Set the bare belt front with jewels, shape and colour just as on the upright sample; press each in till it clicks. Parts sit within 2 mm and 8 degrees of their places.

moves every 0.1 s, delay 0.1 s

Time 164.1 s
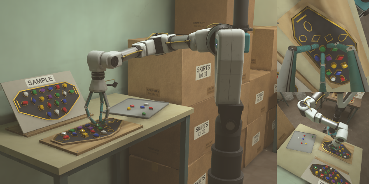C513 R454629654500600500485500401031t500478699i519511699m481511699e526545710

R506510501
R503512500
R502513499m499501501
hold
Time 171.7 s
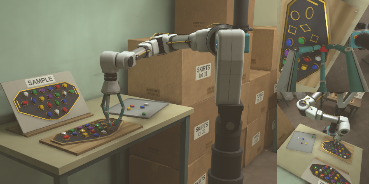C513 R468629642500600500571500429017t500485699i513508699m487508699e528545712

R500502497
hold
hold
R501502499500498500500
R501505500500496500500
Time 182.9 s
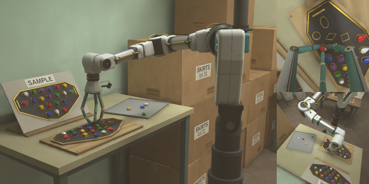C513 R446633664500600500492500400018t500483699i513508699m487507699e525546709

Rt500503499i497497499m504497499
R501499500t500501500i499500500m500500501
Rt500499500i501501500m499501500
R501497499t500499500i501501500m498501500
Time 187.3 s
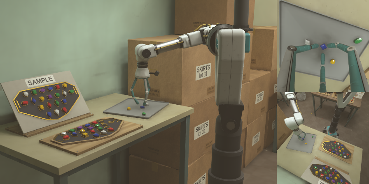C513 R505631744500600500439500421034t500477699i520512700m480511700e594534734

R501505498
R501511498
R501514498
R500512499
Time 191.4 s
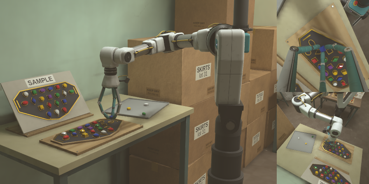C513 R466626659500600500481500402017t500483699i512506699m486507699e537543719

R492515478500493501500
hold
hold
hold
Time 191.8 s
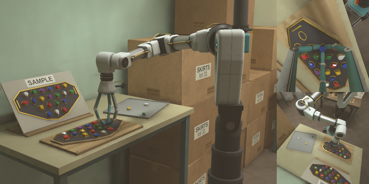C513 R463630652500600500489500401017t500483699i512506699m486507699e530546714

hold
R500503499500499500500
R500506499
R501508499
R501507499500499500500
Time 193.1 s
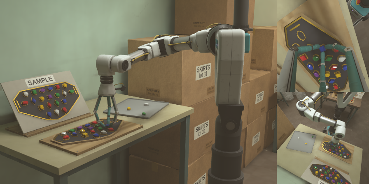C513 R463633652499600500491500400019t500482699i513507699m487507698e530548713

R501492499t500498500i502501500m498501500
R502486499t500497500i503501500m497501500
R507485502t500496500i504502500m497501500
R513488505t500498500i505503500m496502500
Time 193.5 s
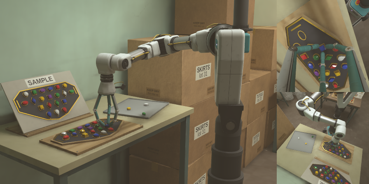C513 R463631652499600500491500400025t500479699i515508699m484509698e530547713

R515493506i504503501m497502501
R514498506t500499501i503503501m498502501
R510504504
R506510502t500499500m499501500e504501502
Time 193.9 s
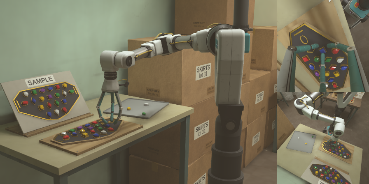C513 R468629654499600500491500400033t500477700i520511700m480511699e534546716

R503512500
R502513500
R503512500m498501502
R503511500
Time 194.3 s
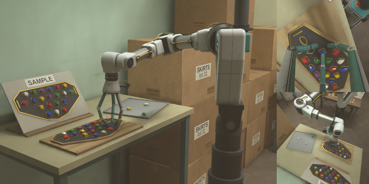C513 R468631654498600500491499400033t500476699i520512700m481511697e535546717

Rm497502504
Rm496502505
R504510501501500497500m495503505
Rm495503506
R505503503m494504506
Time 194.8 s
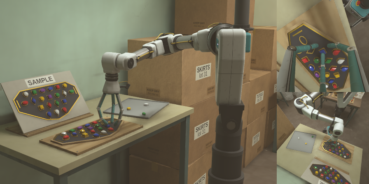C513 R467631654497600499491499400032t500476699i520512700m482510697e535546717

R506492506501499497500m493504506
R510485517501497497500m493504505
R516481532501495498500m495501503
R522482549501493499500m501498499
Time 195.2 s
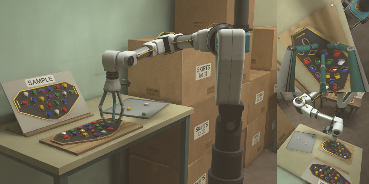C513 R469628657499600500493500400038t500476699i520512700m475515703e537545718

R529487565500493500500m504497497
R532494574500492500500
R533497578500492500500m502499498
R534498579501492500500
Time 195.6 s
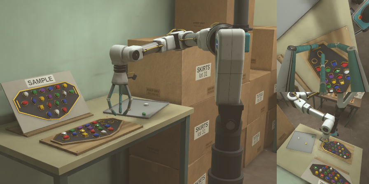C513 R478625679499600500501500400035t500476699i520512700m479512700e553541727

R534498579501492500500
R535498580501492500500
R535498580501492499500
R534499580500492499500
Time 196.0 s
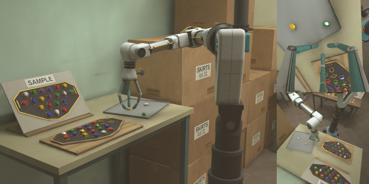C513 R489625705499600500510500401034t500476699i520512700m479512699e574538733

R534499580500492500500
R534499580501492500500
R534498580501492500500
R532500575501492500500
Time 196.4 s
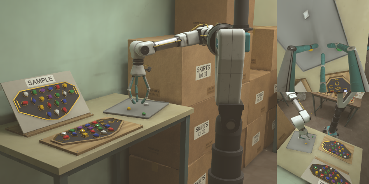C513 R500625732500600500519500402034t500476699i520512700m479512699e589535734

R529504568501493500500
R524509554501493500500
R517515537501494500500
R511516522501495500500
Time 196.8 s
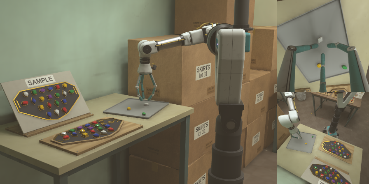C513 R509627753500600499527499404034t500476699i520512700m479512699e597533734

hold
hold
hold
hold
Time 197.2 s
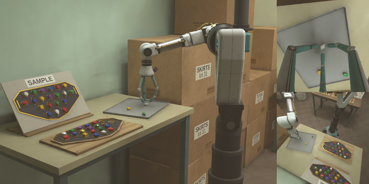C513 R511631758500600500531500405034t500476699i520512700m479512699e597533734

hold
R501505499
R501511499500501500500
R501514498
R500513498
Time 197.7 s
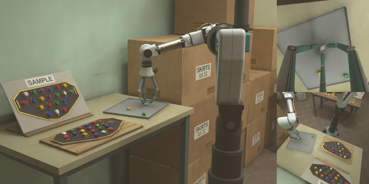C513 R511633758500600500530500405034t500476699i520512700m479512699e597533734

hold
R501503499
R501500499
hold
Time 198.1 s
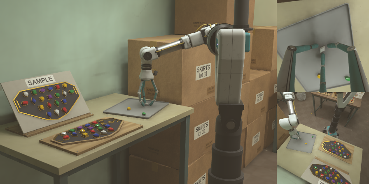C513 R511636758500600500530500405034t500476699i520512700m479512699e596534734

hold
Rt500502500i498498500m502499500
Rt500508500i493496500m507496500
Rt500511500i489494500m510494500
Rt500507500i495497500m506497500
Rt500504499i494496498m506497498
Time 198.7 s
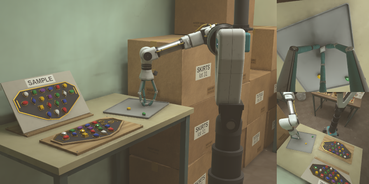C513 R511636758500600500530500405020t500484699i514508700m485508700e596534734

Rt500506497i492495496m509495496
Rm508495497
Rt500507498i491495497m508494497
Rt500506499i493497498m506495498
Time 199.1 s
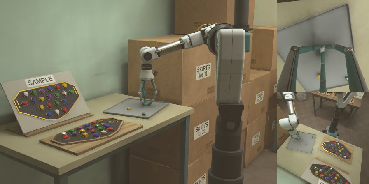C513 R511636758500600500530500405015t500485699i511506699m488508699e596534734

Rt500505500i495497499m505495499
Rt500505499m505495498
hold
hold
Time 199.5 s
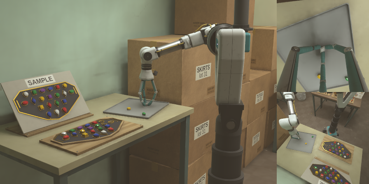C513 R511636758500600500530500405016t500485700i511507699m487508700e596534734

R500485498
R499473495500502500500
R491466482500508501500
R483469465500513500500
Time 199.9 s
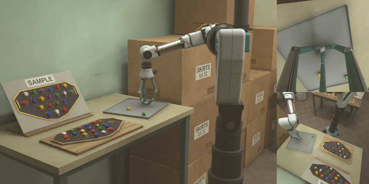C513 R510633757500600500529500404016t500485699i511507699m487507699e597533734

R472478447500517500500
R465488433500519500500
R461494426500520500500
R460497423500520500500
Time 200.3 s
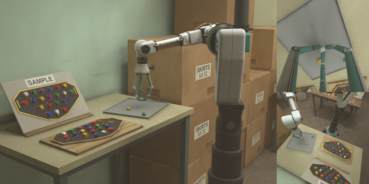C513 R503625743500600500513500401016t500485699i511507699m487507699e593534734

R459498422500520500500
R460498422499520500500e450512495
R460499422499520500500
R460498423499520500500
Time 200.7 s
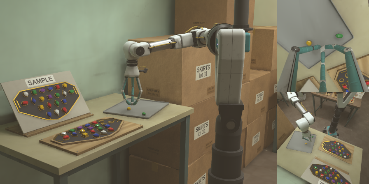C513 R489625718500600500490500400016t500485699i511507699m487507699e579538734

R459498422500520500500
R459498422500520500500
R459499422500520501500e438513476
R461500424499520501500
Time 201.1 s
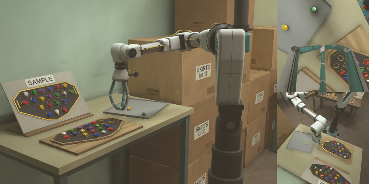C513 R475625693500600500468500405016t500485699i511507699m487507699e559543729

R464502430499520501500
R469506439500520500500
R477512455500517500500
R486516470500514500500
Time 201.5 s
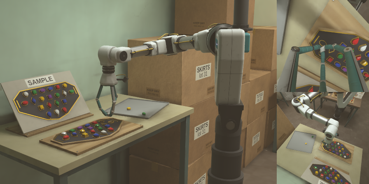C513 R463626670500600500447500415016t500485699i511507699m487507699e540547720

R493513484500509501500
hold
R500502497
hold
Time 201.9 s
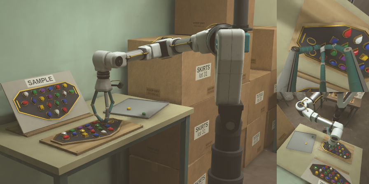C513 R459630663500600500437500422016t500485699i511507699m487507699e534551715

hold
Rt500506498i496496498m505494498
R501500499
R501503498
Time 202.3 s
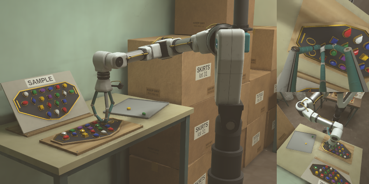C513 R459631663500600500437500422016t500485699i512507699m487507699e534551715

R501506498
R500508498
R500506499
hold
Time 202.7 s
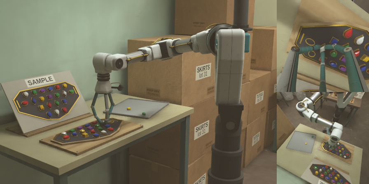C513 R459633662500600500437500422016t500485699i512506699m487507699e534552715

hold
Ri495496498m506494497
Rt500507498i494495498m507493497
Ri493495498
Rt500506498i495496498m505495498
Rt500502499i498499499m502498499
R501499499t500499500i501500500m499500500
Rt500499500i501501500m499501500
R501497499t500498500i502501500m498501500
R501491499t500497500i503501500m498501500
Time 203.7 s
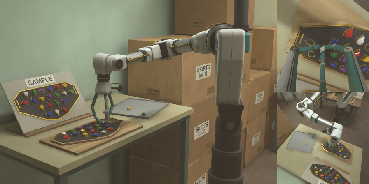C513 R458633662500600500437500422018t500484699i512507699m486508699e534552715

R502486499t500494500i506503500m495503500
R507485498i506504500
R513488497
R516493497
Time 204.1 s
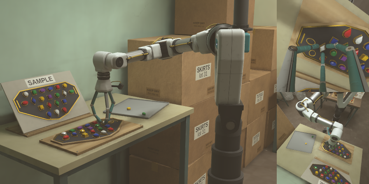C513 R459630663500600500437500422029t500478699i518510699m482510699e534551715

R516498497e509496507
R511504498
R506509499
R503511499
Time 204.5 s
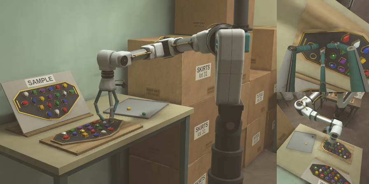C513 R464629662499600500437500422032t500477699i520511699m481511699e537550717

R502513499m499501501
R503512499
R503511499
Rm496503504
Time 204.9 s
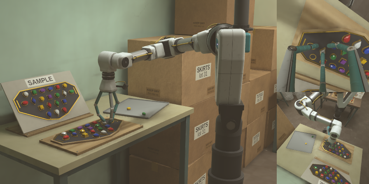C513 R463631662498600500437499422030t500477699i520511699m483509697e537550717

Rm495504504
Rm495504505
Rm494505505
R505504501m494505506
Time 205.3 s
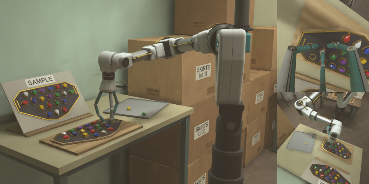C513 R463631662497600500437498422030t500477699i520511699m483509697e537551717

R506493504500499497500m493506506
R508485514500497497500
R511481530500494498500m493504504
R515481548500492499500m498499500
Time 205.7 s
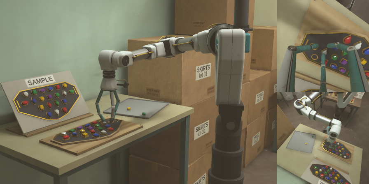C513 R465629665499600500438500421036t500477699i520512699m477515702e538550718

R520487562500491500500m503497497
R523493571500491500500m504496497
R524497576500491499500m503498498e549485522
R524498577500491500500
